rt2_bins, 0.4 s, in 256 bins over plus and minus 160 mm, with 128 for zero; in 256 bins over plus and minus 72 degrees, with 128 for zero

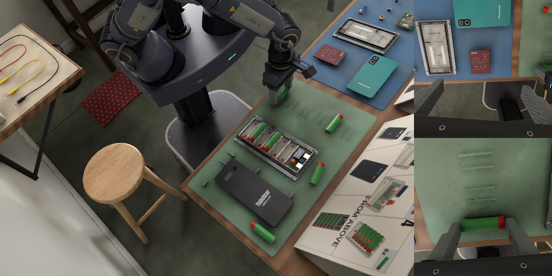R 391 64 28, 0 -1 -100, 13 -99 1, 64. L 411 280 235, 0 0 -100, 0 -100 0, 110. Base. Camera 780 -364 742, -51 20 -84, 63 75 -20

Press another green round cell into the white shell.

0 128 124 151 128 128 128 133 128 128 128 128 128 128 0 128 128 128
